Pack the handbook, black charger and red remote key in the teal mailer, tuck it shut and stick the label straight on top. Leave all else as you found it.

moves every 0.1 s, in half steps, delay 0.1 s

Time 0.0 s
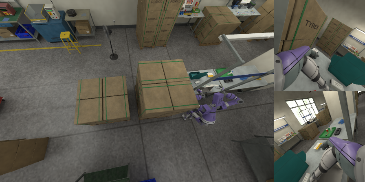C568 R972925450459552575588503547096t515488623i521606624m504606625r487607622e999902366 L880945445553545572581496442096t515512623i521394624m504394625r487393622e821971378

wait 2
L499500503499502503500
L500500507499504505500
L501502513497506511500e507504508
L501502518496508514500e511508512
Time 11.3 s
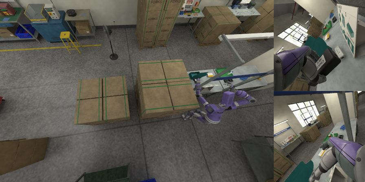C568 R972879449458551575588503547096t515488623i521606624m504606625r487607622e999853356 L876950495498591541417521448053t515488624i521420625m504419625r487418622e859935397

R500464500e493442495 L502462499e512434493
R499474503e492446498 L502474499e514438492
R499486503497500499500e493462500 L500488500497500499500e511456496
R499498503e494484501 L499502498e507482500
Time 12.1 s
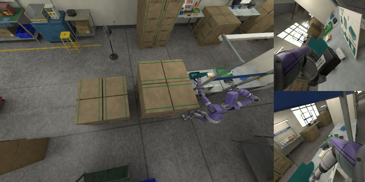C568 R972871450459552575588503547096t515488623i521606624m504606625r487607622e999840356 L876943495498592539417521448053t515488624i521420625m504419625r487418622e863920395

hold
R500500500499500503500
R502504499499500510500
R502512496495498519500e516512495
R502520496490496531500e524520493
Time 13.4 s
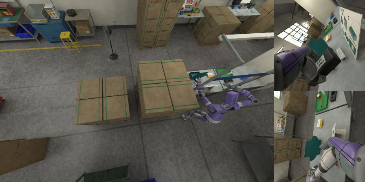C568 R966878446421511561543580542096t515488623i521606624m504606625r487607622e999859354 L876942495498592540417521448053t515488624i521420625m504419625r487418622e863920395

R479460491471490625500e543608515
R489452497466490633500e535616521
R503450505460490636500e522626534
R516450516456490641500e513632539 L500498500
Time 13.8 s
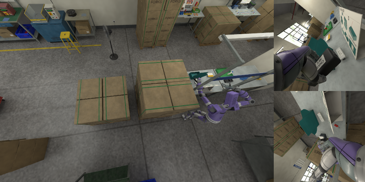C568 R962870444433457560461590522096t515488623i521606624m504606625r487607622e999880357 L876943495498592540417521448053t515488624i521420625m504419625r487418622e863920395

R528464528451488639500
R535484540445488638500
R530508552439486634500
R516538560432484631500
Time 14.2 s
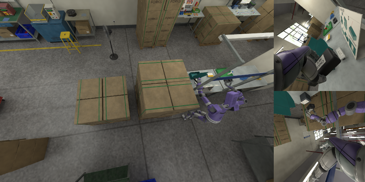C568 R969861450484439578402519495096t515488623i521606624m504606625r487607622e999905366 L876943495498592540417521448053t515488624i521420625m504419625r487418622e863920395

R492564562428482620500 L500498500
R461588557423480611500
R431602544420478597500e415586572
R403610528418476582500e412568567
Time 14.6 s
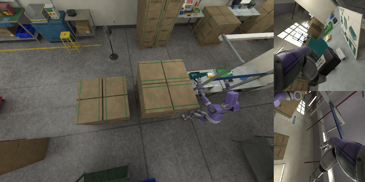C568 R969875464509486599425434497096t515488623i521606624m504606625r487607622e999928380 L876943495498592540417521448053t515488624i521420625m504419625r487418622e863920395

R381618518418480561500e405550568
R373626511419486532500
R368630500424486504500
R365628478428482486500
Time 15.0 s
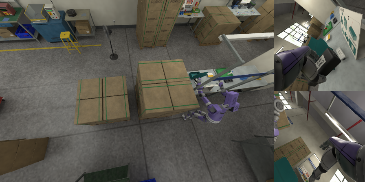C568 R946901468490543590457417535096t515488623i521606624m504606625r487607622e999939394 L876943495498592540417521448053t515488624i521420625m504419625r487418622e863920395

R373612455437480474500
R387596440446478466500
R406584437455474459500
R428570440465474455500
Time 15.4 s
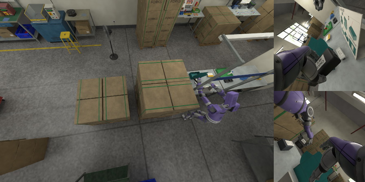C568 R920926460491580560440447561096t515488623i521606624m504606625r487607622e999940404 L876943495498592540417521448053t515488624i521420625m504419625r487418622e863920395

R449556448473476458500
R463544456480478461500
R478530466486482471500
R487518477491488480500
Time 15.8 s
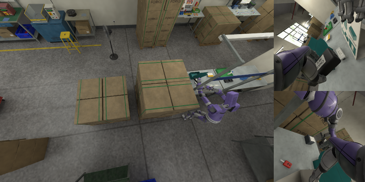C568 R910939449506590543421478557096t515488623i521606624m504606625r487607622e991936410 L876943495498592540417521448053t515488624i521420625m504419625r487418622e863920395

R493508488
R498502497498498497500
hold
hold
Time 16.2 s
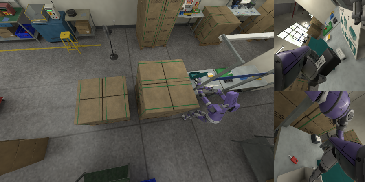C568 R907942445515591539415491552096t515488623i521606624m504606625r487607622e987934411 L876943495498592540417521448053t515488624i521420625m504419625r487418622e863920395

hold
R492532509t500505501i500495501m500495500r500495500
R483566519500502500500t500510501i500490501m500489500r500489500
R476596526500504500500t500511501i500488501m500488500r500488500
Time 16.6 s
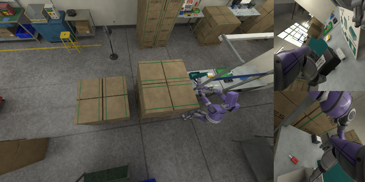C568 R907944445514591539415491552096t515489623i521604625m504605625r488606622e987935411 L876943495498592540417521448053t515488624i521420625m504419625r487418622e863920395

R472600528t500513500i500488500m500488500r500488500
R470608529501502502500t500512500i500489500m500488500r500488500
R471608530501502502500t500512500i500489500m500488500r500488500
R476604530501502502500t500512500i500489500m500488500r500488500
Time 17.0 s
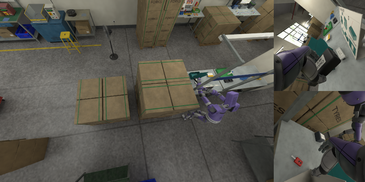C568 R901967452515591538416491554066t515506624i521587625m504588625r488588622e985943406 L876943495498592540417521448053t515488624i521420625m504419625r487418622e863920395

R482598529500502500500t500506500i500498500m500499500r500495500
R487584526t501519498i500491499m500496499r500496500e486518487
R493572525t500501500i500497500m500497500e490512490
R500566523t500507499i500493499m500495499e491512489
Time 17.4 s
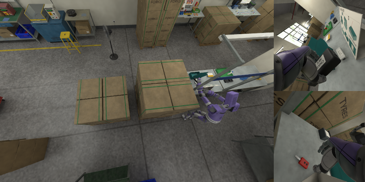C568 R897986457516591538417492555043t516521624i521577625m504581625r488579622e981949402 L876943495498592540417521448053t515488624i521420625m504419625r487418622e863920395

R502564524t499494500i500501500m500498500e491514489
R504560523t500496500e492512491
R504550519501500502500m500500501e491510492
R503530512e494504494
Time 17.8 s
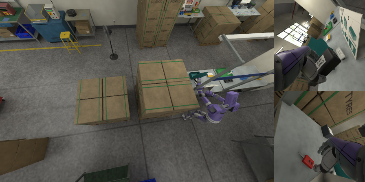C568 R897997462516591538417492555043t515519624i521576625m504577625r488578622e979952400 L876943495498592540417521448053t515488624i521420625m504419625r487418622e863920395

hold
hold
hold
R499516498t500502501i500499501m500498500r500498500
R499532498500498500500t500504500i500498500
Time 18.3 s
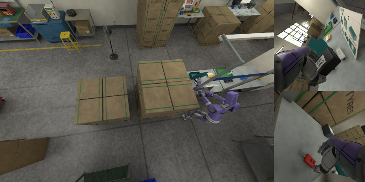C568 R898999463515591538417491555046t515517624i521577625m504577626r488578622e978952400 L876943495498592540417521448053t515488624i521420625m504419625r487418622e863920395

R498536497t500502500r500498500 Lt501468493i500516498m499509499r501505500
R499528498i500499500
R499524498
R500520500t500499500
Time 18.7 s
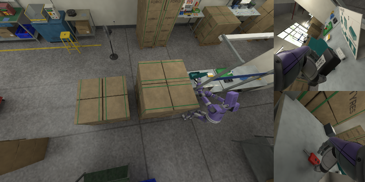C568 R897999463515591538416491554041t515519624i521575625m504575625r488576622e976954398 L876943495498592540417521448053t515488624i521420625m504419626r488418622e863920395

R500512500 Lt501469493
hold
hold
Rt501502501i500496500m500497500r500497500 Lt501470493i499515498m500508498
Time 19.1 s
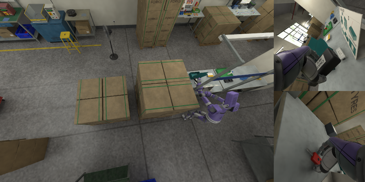C568 R897999463515591538416491554042t514518624i521575626m504575625r488576622e975954397 L876943495498592540417521448053t515488624i521420625m503419626r488418622e863920395

Rt501508501i500491500m500491500r500491500
Rt501512500i500487500m500488500r500488500
Rt501513500i500488500m500487500r500488500
Rt501503499i500498499m500499499r500494500
Rt501508498i500497498m500500498r500496500
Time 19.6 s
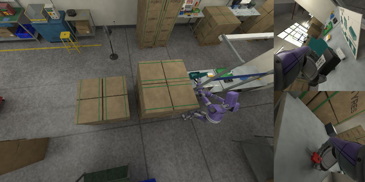C568 R897999463515591538416491554028t514523625i521566627m504566626r488564622e975954397 L876943495498592540417521448053t516488624i521420625m503419625r488418622e863920395

Rt502513496i500495497m500499498
Rt502516496i500492498m500496499
Lt499471494i500516498
R500502500t502513497i499491498
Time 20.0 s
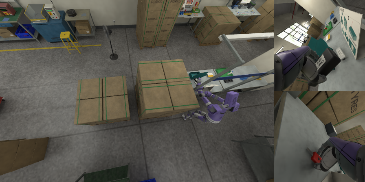C568 R897999463515591538416491554028t514525624i521567625m504568625r488561622e975954397 L876943495498592540417521448053t516488624i521420625m503419625r488418622e863920395

R500498500
R500482500m500495498
R500460500t502511498i500492498m500496499
R499438491t501509498i500493498
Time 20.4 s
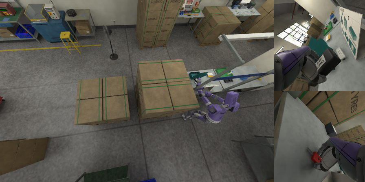C568 R897999463515591538416491554027t514525624i521567626m504567625r488561622e976954397 L876943495498592540417521448053t515488624i521420626m503419625r488418622e863920395

R499428482
R499416470t501510498e523482517
R498410464t501512497i499492498
R498406460t501514497
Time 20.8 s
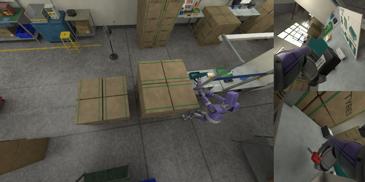C568 R897997461515591538416491554027t514524624i521567625m504567625r488561622e980952400 L876943495498592540417521448053t515488624i521420626m503419625r488418622e863920395

R499408462i499491498
R499424466i500491498
R498440476 Lt499472494i500515498m501508499r500504499
R498466485m501496498
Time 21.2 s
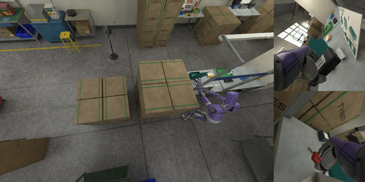C568 R897977452515591539416491554027t514525624i521567626m504567626r488561622e982948403 L876943495498592540417521448053t515488624i521420626m503419625r488418622e863920395

Rt501511498i499492498m501497499
Rt501509498i499492498
Rm500499500
hold
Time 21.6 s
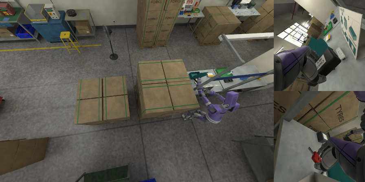C568 R897973450515591538416491554026t514525624i521567626m504566625r488561622e981947403 L876943495498592540417521448053t515488624i521420626m504419625r488417621e863920395

R500498500
hold
hold
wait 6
R491532505501510497500
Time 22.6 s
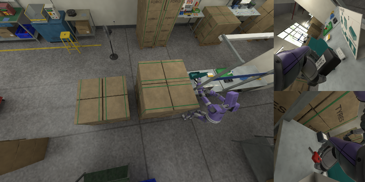C568 R897973450515591538416491554026t514525624i521567626m504566625r488561622e981947404 L876943495498592540417521448053t515488624i521420626m504419625r488417621e863920395

R481566511503520494500
R470596512502528492500e439524478
R469600513505532493500t501511498i500491498e428522475
R471598514505530493500t501512497i500490497m500498499e428518472
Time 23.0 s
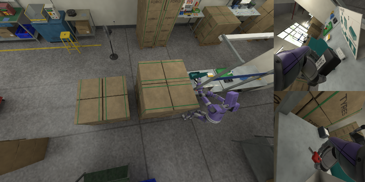C568 R893986453524590536425494566026t514525624i521567626m504566625r488561622e974950401 L876943495498592540417521448053t515488624i521420626m504419625r488417621e863920395

R476590511504522495500t502513497
R483578510503512498500
R490566506m500498500e471502489
R495550503500500500500e484496500
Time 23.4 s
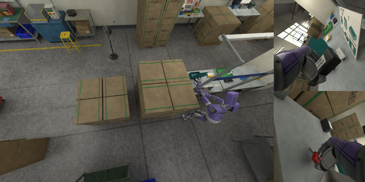C568 R889999455532588534434495575026t514525624i522567626m504566625r488561622e961953395 L876943495498592540417521448053t515488624i521420626m504419625r488417621e863920395

R498532501t501510498i499492498m500499500e493494504
R499516498t500503500i500497500
Rt500499500i500501500m500501500r500501500
Rt500499500i500501500m500502500r500502500
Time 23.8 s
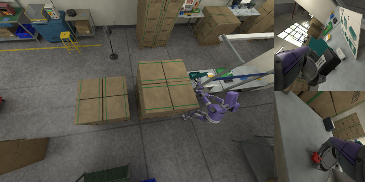C568 R888999455532588535434495575027t514524625i522567626m504565625r488561622e959953395 L876943495498592540417521448053t515488624i521420626m504419625r488417621e863920395

Rt500498499i500502499m500503500r500503500
Rt500498500i500502500m500504501r500503500
Rt500495500i500506500m500507501r500507500
Rt501496500r500511500
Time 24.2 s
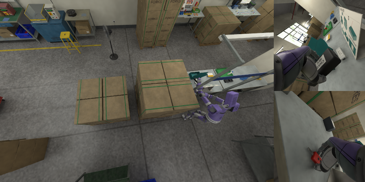C568 R889999455532588534434495575033t514522624i522570626m504569625r488564622e959953395 L876943495498592540417521448053t515488624i521420626m504419625r488417621e863920395

Rt501498500r500510500
Ri499501500
R500498500498500501500
R502498503492500509500
